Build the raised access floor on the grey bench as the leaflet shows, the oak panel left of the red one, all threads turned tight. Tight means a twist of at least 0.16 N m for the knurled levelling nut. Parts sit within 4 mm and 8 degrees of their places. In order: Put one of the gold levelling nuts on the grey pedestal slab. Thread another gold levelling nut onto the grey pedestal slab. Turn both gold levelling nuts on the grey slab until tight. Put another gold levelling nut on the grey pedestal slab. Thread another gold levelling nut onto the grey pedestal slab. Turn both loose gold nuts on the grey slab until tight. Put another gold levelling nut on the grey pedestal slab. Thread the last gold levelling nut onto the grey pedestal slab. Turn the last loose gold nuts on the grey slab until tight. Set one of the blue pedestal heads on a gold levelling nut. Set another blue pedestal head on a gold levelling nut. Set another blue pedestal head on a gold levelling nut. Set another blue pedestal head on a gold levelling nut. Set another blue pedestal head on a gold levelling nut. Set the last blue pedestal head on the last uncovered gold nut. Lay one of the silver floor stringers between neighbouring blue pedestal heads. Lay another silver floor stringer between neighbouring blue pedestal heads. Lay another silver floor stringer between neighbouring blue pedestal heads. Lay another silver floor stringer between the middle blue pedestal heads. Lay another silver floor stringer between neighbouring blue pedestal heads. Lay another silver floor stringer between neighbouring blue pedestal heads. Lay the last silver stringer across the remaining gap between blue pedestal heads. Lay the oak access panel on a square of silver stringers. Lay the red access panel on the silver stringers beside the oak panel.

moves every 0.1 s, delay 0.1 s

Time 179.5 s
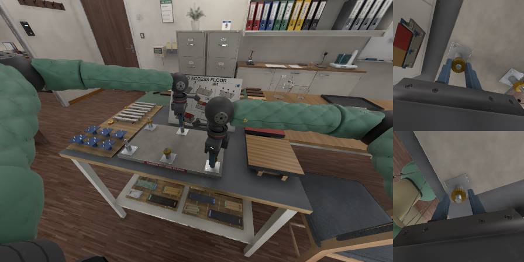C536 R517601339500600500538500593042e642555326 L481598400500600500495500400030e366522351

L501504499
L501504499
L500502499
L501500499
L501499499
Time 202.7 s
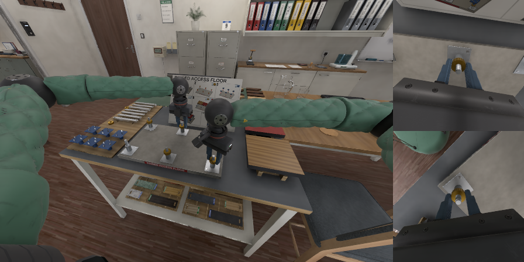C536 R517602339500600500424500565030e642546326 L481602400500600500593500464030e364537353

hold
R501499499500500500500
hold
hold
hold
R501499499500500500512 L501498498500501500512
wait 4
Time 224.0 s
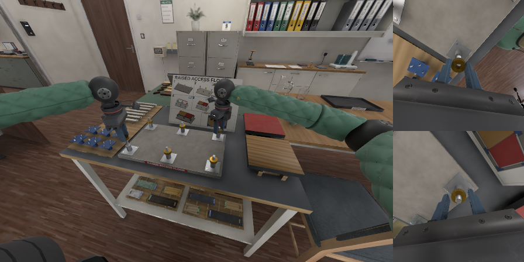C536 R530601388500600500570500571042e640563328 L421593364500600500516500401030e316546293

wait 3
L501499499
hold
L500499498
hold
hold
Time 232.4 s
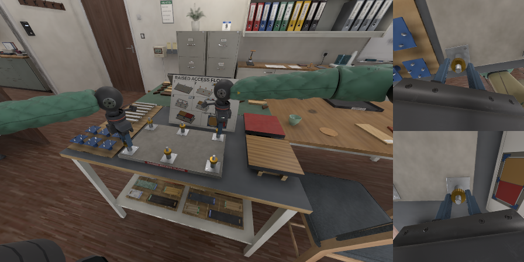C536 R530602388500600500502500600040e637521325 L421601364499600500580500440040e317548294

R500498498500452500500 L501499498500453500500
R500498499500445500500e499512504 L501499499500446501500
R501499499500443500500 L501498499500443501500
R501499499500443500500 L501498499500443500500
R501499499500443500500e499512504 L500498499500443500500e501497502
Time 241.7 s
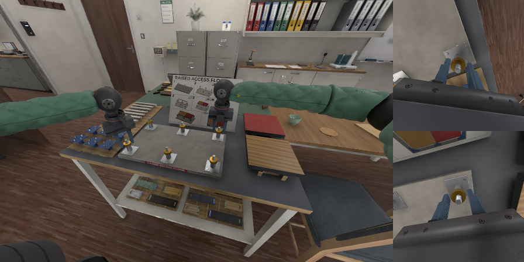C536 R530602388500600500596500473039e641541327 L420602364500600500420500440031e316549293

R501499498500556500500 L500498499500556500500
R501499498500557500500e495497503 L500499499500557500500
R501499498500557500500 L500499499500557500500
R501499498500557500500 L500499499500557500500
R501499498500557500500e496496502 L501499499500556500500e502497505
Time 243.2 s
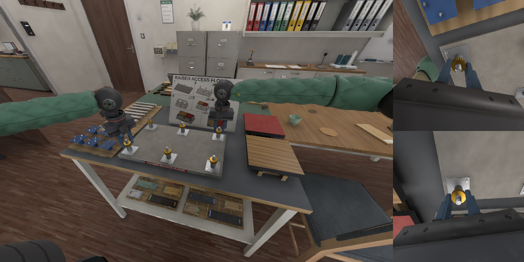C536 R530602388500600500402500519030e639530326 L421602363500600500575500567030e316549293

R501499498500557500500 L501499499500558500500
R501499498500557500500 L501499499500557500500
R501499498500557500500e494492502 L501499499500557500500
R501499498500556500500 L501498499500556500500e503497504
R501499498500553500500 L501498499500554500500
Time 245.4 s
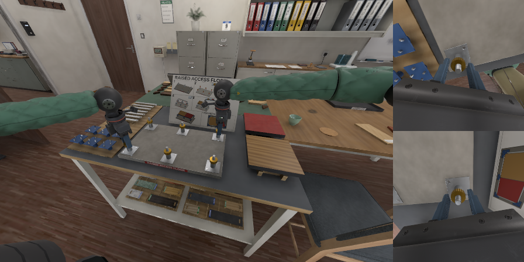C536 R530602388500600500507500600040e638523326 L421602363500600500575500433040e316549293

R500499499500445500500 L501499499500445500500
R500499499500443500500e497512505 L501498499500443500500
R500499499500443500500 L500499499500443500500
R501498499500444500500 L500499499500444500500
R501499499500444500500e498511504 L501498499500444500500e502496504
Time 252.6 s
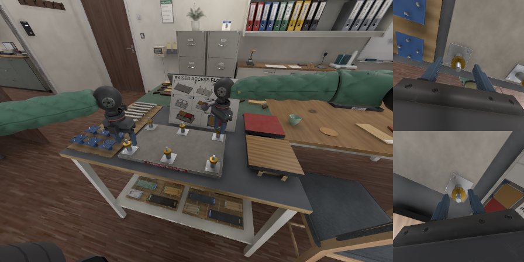C536 R530599388500600500455500589042e639526325 L421600363500600500599500483068e316549293

R507471491500482500500 L500476500500496500500
R512476485500480500500 L498476501500488500500
R516481480500480500500 L496478504500483500500
R518487476500481500500 L494480508500482500500
R520491475500481500500 L490484511500482500500
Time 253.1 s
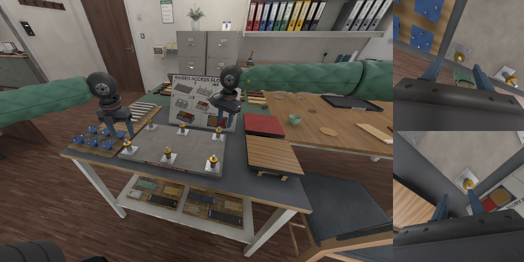C536 R535587381500600500428500570042e644522320 L419588365500600500600500501068e316548294

R520493474500480500500 L488488513500481500500
R519495474500480500500e518503484 L487491515500482500500
R520496473499480500500e518502483 L486493515500482500500
R520497473499481500500 L486495515500482500500
R520498473500481500500 L486497516500482500500
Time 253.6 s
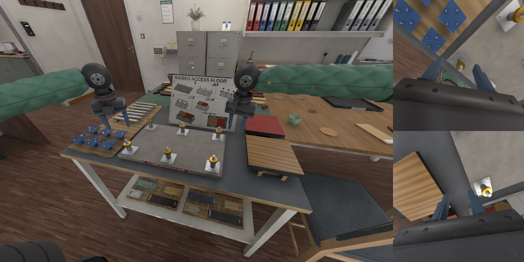C536 R545584368500600500408500539042e656522310 L412584373501600500594500534068e316547293

R521498474500480499500 L486498516500482501500
R521498474500480499500 L486499516500481501500
R520499474499480500500 L486502516501481500500
R520499473499480500500 L486505516501481500500
R520499473500481500500 L487507514500482500500
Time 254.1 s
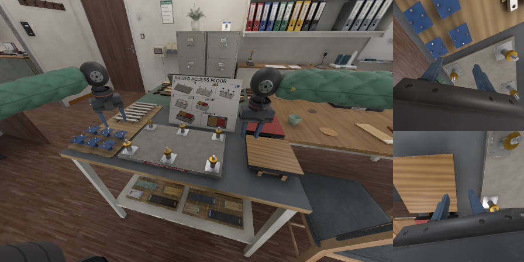C536 R556584354500600500400500503042e667526298 L404585382501600500577499564068e316548294

R520499473500481500500 L488510513500482501500
R520499473500480500500e517507476 L490514511501482501500
R520499474500480500500e516505475 L493516508501482500500
R520499473499480500500 L494518506500482500500e502499503
R520499473499481500500 L496520504500482500500
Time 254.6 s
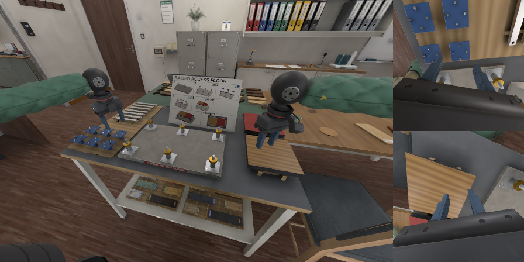C536 R566584341500600501405501467042e677529284 L399592389501600500551500586068e316549294

R521499474500481500500 L498517502501482500500
R521499473500480500500 L500515500500481500500
R518499475499480500500 L501515499500486500500
R516499479499480500500 L501522499
R511499486500481500500e506503485 L500522499
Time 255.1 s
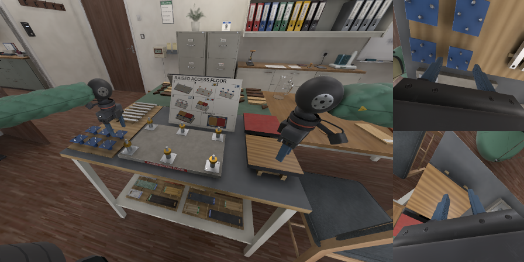C536 R576584328500600500424500436042e685533268 L398602390501600500524500597068e316550294

R507499491500481500500 L500516499
R503499495500485500500 L500507499
L501502499
hold
L501498499
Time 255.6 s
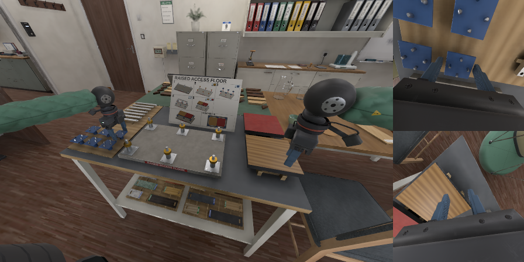C536 R578584325500600500441500419042e687535262 L398609390501600500524500597068e316551293

L500497499500500500477
hold
hold
hold
hold
R501499499500495500500 L501491499
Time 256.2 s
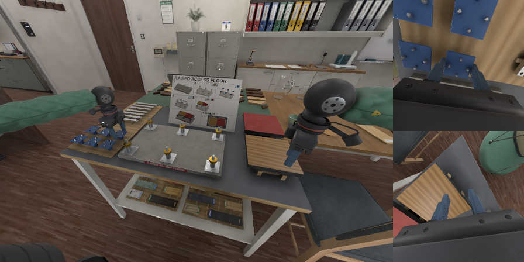C536 R578584325500600500441500419042e687535262 L397609390501600500524500597055e316551293

R501499499500487500500 L501479499
R501499499500483500500 L506464499
R501499498500482500500 L513452499
R501499498500481500500 L526452499
R501499499500481500500 L539462498e515481531
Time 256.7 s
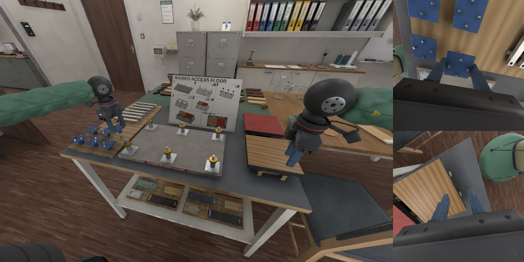C536 R578584325500600500460500408042e688536262 L400596390501600500524500597055e317549295

R501499500500481500500 L550473499
R500499499500481500500e500500503 L554482499
R500499498500481500500 L557490498500500500500
R500498498500482500500 L557494498
R501499499500482500500 L557497498e531483543
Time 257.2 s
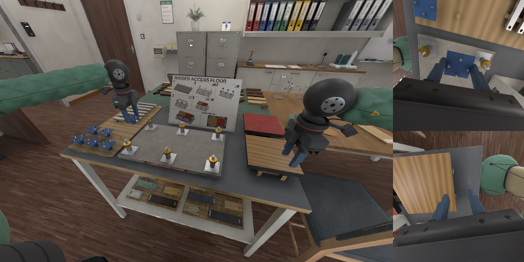C536 R578584325500600500494500400042e687536263 L425584390500600500524500597055e325540313

R501499499501481500500 L558498498
R501499499501481500500 L558498498
R500498498500481500500e500499502 L558498498
R500499498500481500500 L558498498
R500499499500481500500 L557498498e544485540
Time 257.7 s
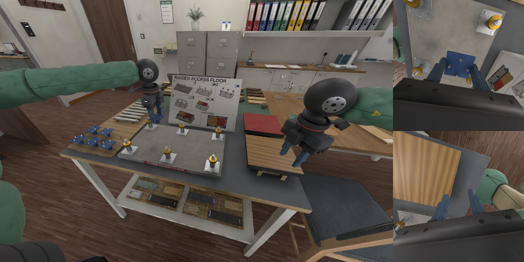C536 R578584324500600500528500404042e687537263 L455583389500600500524500597055e342532333

R500499499500482500500 L556498498
R500498499500482500500 L556497499
R500499499500481500500 L556498499e549492535
R500499499500481500500 L556498498e551491533
R499499498500482500500 L556498498e552493531
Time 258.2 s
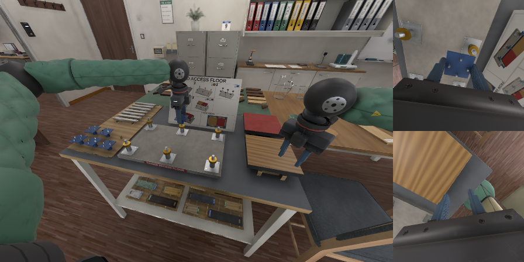C536 R578584324500600500560500420042e687538263 L485583389500600500524500597055e365525352

R499498498500482500500 L556499498e554495529
R499498499500481500500 L555501498e556498527
R499498500500481500500 L556501498500499500500e556499525
R499499499500481500500 L550503499e551502521
R499499499500481500500 L542507499e543503516
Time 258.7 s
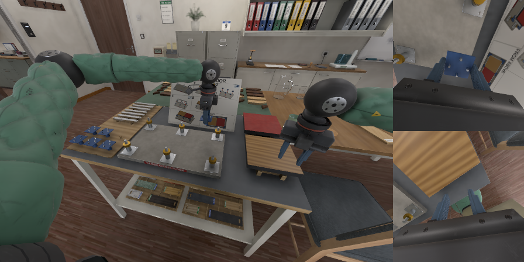C536 R578584324500600500584500445042e687539263 L515584388499600500524501597055e392522366

R498498499500482500500 L527508499
R498498499500482500500 L513506499
R498498499500486500500 L502503499
L499500499
hold
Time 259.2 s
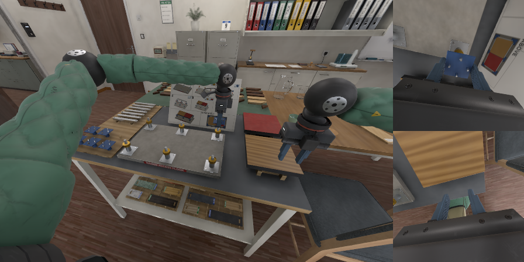C536 R577584324500600500597500474042e686540263 L529588388500600500523500597055e404522370

hold
hold
hold
hold
R497499500 L497498499
L497498499
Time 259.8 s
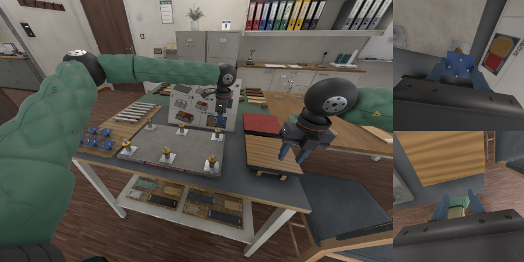C536 R577584324500600500597500476042e686540263 L529588388500600500523500597055e404522370

R497498499
hold
hold
hold
L499499499501500500500
L499500499
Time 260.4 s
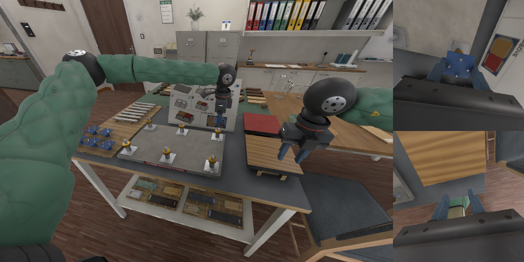C536 R577584324500600500597500475042e686540264 L528588388500600500523500597055e404522370

L499501499
L499503499
L499504499
L499504499
L499504499
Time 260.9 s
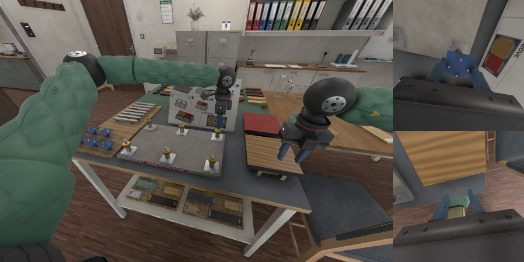C536 R577584324500600500597500475042e686540264 L528590388500600501523500597055e404523371

L499504499
L499504499
L499504499
L499504499
L499503499
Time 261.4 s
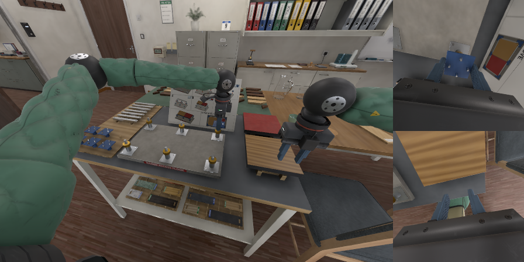C536 R577584324500600500597500475042e686540264 L528593388500600501523500597055e404525371

L499501499
hold
hold
L499500500500500500513
hold
hold
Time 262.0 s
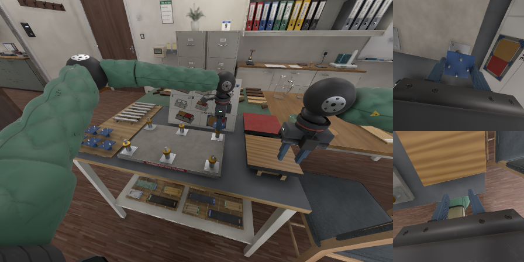C536 R577584324500600500597500475042e686540264 L529594388500600501523500597059e404525371

hold
L499491499
L499478499e502491499
L488471497e491488495
L469474494e473494490
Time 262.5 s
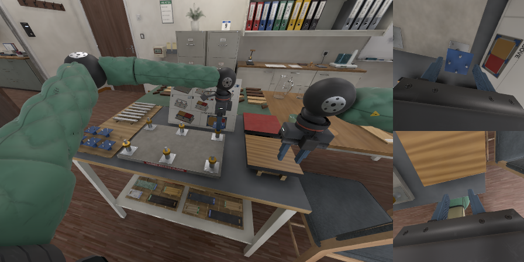C536 R577584324500600500597500475042e686540264 L528589388500600501523499597068e404524371

L453481493e458499485
L445489492e453503482
L443494492e450505479
L444498492e452509478
L445499492e453510476
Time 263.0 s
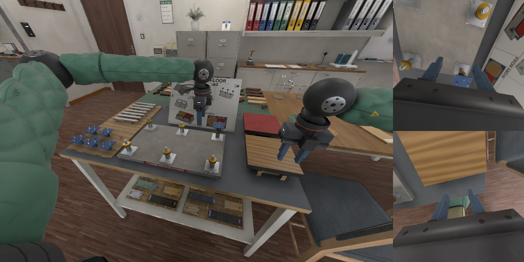C536 R577584324500600500597500475042e687540264 L503582385500600501523499597068e382521361

L445499491e454511474
L444498491e454512471
L444498492e455513469
L444499492499501500500e455513466
L445499492e459512465
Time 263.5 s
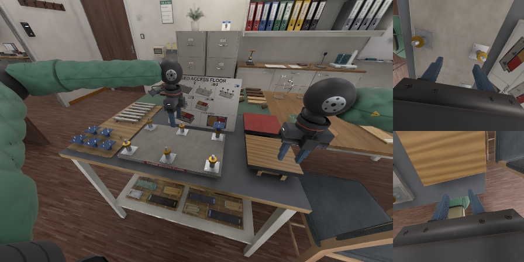C536 R577584324500600500597500475042e687540264 L474582381500600501524499597068e355527345

L445499491500500500500
L446499491
L445498492
L446498492
L445499491e471514458
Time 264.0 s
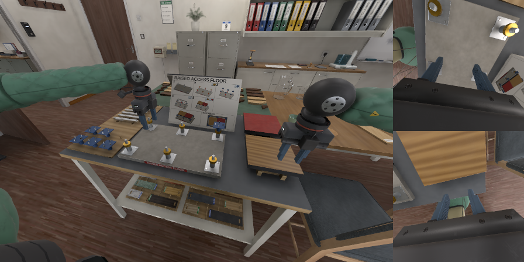C536 R577584325500600500597500475042e687540264 L445582377501600501524499597068e333535323

L444499491
L446499491
L445501491
L445504492
L447508492
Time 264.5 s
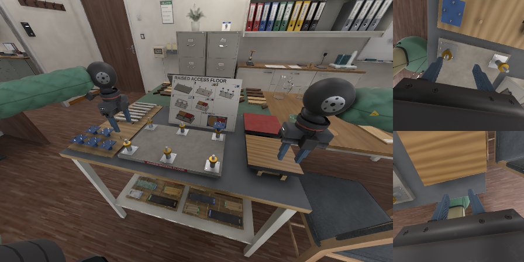C536 R577584325500600500597500475042e687540264 L415583373501600501524499597068e318545298

L450517492
L457527493
L468532494
L482532496
L494529498
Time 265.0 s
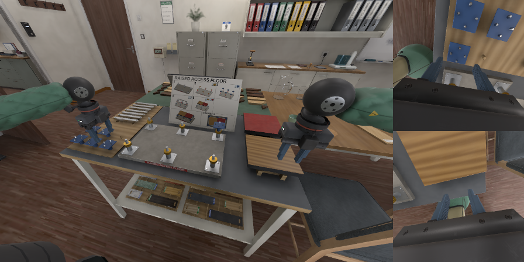C536 R578584325500600500597500475042e688541265 L393596370501600500524500597068e310555276

L499527499500501500500
L501524499
L501516499500500500500
L501508499
hold
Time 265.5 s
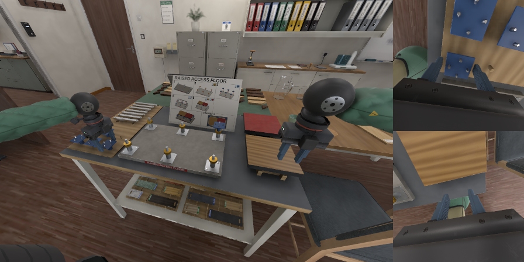C536 R578584325500600500597500475042e687541264 L392609370501600500524500597068e310556274

hold
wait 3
L502498499
L503498499
hold
hold
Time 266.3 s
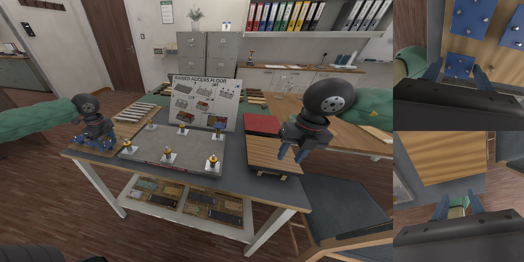C536 R578584325500600500597500475042e687541265 L392609370501600500524500597068e310556274

L501498499500500500477
hold
L500498499
hold
hold
L501489498
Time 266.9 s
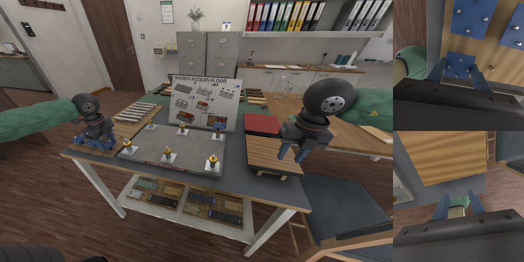C536 R578584325500600500597500475042e687541265 L392609370501600500524500597055e310556274

L501477498
L506463498
L513453497
L525454494
L538462490
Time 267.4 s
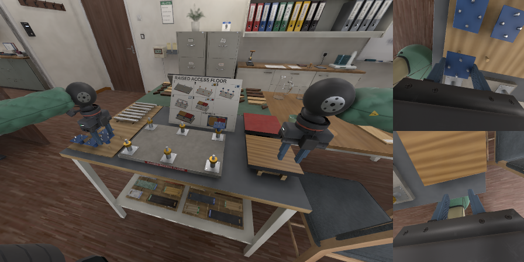C536 R578584325500600500597500475042e688541264 L395596369501600500524500597055e310554276

L548473488
Re498501503 L552482487e513481539
L553490486500500500500
L559493485
L557497485
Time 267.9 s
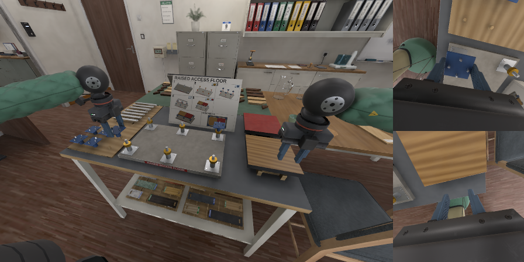C536 R578584325500600500597500475042e687541265 L418584364501600500524500597055e316547293

L555499486
L555498486e528479548
L555498486e532478549
L555499486e535479549
L555499486500500500500e539480550
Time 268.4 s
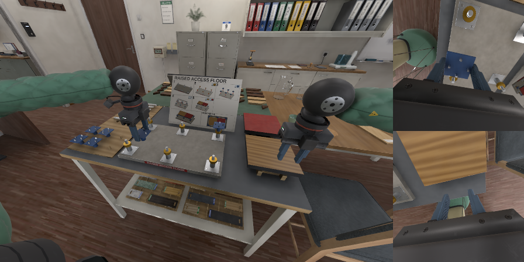C536 R577584325500600500597500475042e687541264 L447583357500600500524500597055e328536316

L554498486e544480549
L555498486e547481548
L554499486e549483545
L555499486e553483544
L554499487e555485541
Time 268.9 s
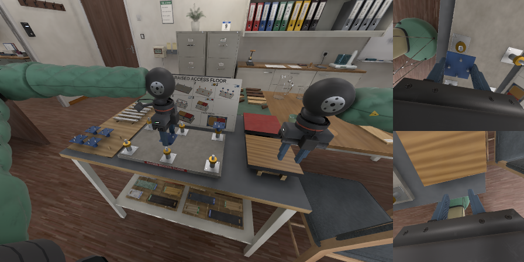C536 R577584325500600500597500475042e687540264 L476583349499600500524500597055e351525341

L553499487e556487537
L554501486e560489535
L553502487e559490531
L548504488
L540507490
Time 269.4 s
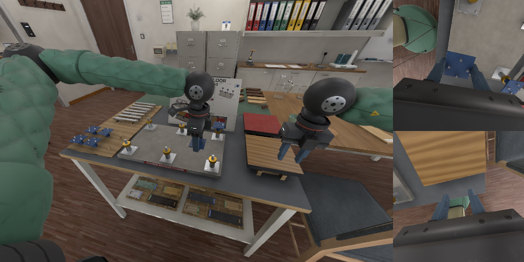C536 R577584324500600500597500475042e687540264 L505584342499600500524500597055e381516360

L525508493
L511506496
L502503499
hold
hold
